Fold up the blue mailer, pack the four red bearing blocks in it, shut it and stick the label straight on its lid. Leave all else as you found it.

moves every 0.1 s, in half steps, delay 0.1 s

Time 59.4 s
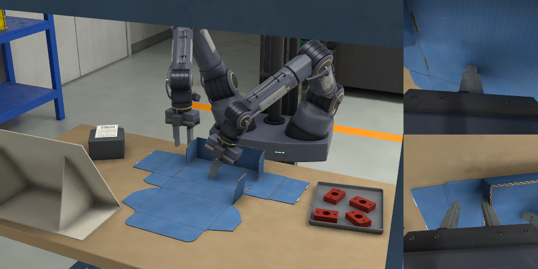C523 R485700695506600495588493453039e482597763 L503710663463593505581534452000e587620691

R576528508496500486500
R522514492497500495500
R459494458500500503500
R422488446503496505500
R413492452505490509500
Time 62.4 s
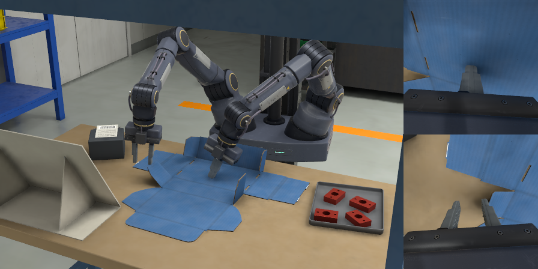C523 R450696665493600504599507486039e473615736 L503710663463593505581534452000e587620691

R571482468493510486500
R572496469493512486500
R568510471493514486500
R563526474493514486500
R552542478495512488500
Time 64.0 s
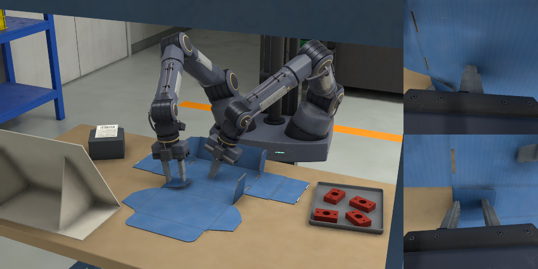C523 R477708652513599493591485461037e478621726 L503710663463593505581534452000e587620691

R496456492508510509496
R466452516505502512500
R449460528505500512496
R442478530505500512500
R448494522505500509496
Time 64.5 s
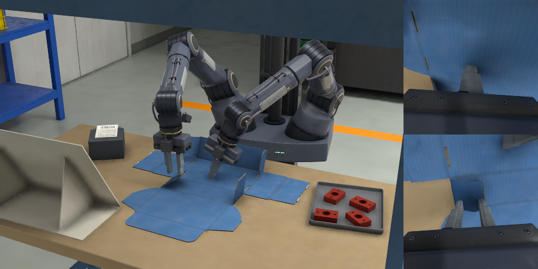C523 R472699652504600498588496453028e480618728 L503710663463593505580534452000e587620691

R467504512503500505500
R488502505503500503496
hold
R503500500500500500496
hold
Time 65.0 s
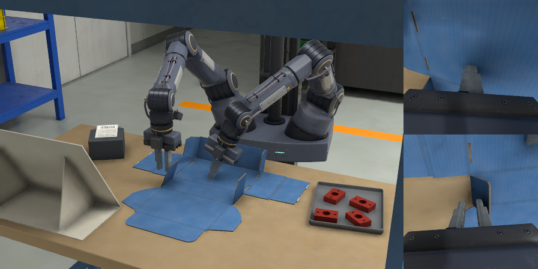C523 R466699654500600501588500453016e480618728 L503710663463593505580534452000e587620691

R500500500500500500496
hold
R502498501499500502497
R502498501
R502498501500500500497
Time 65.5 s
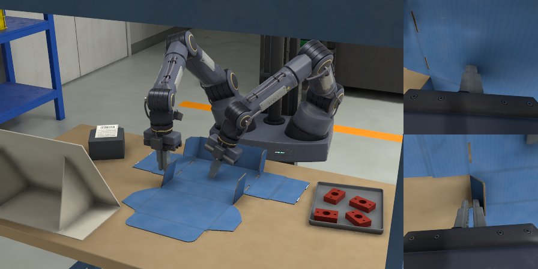C523 R466699654500600500588500453007e480618728 L503710663463593505580534452000e587620691

hold
hold
hold
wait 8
R499482502500500500540
R497462503500500500540
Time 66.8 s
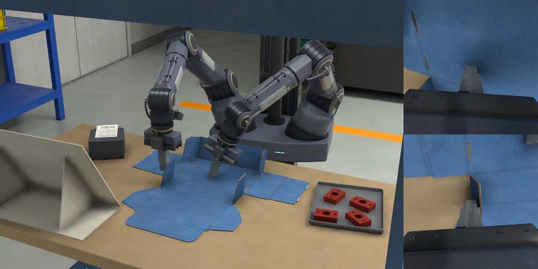C523 R466698655500600501588500453000e480618728 L503710663463593505580534452000e587620691

R496452502498500499540
R496458502498500499540
R499474502500500500540
R500490500500498500537
hold
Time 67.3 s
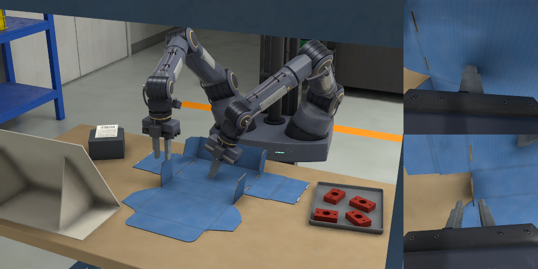C523 R465689655500600500589500454042e480616730 L503710663463593505580534452000e587620691

R499500502500500500500
hold
hold
R503518500500500500496
R506538499
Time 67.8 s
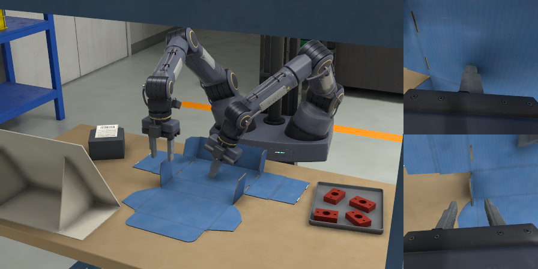C523 R465690655500600500589500454050e480616730 L503710663463593505580534452000e587620691

R507548498
R504540498
R503524500500500500496
hold
R502500501500500500496
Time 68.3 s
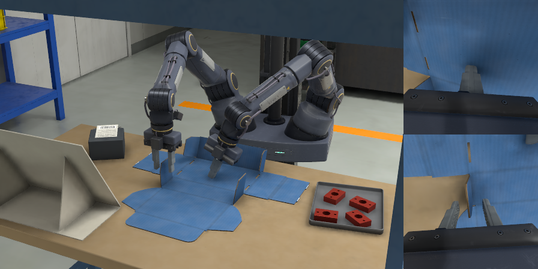C523 R466699654500600500589500454043e480618728 L503710663463593505580534452000e587620691

hold
R500498500499500502496
hold
R502498501500500500496
hold
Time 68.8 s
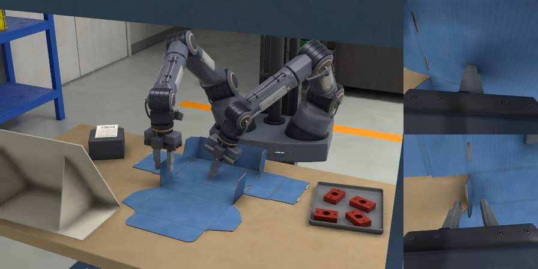C523 R466699654500600500589500454031e480618728 L503710663463593505580534452000e587620691

R500500500500500500496
R500500500
R500500500500500500496
hold
R502498501500500500496
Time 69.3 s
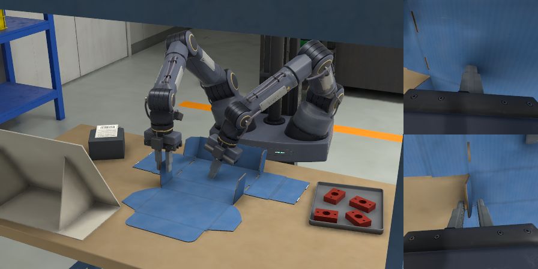C523 R466699654500600500589500454023e480618728 L503710663463593505580534452000e587620691

hold
R502498501500500500496
hold
R500500500500500500496
Re492504501
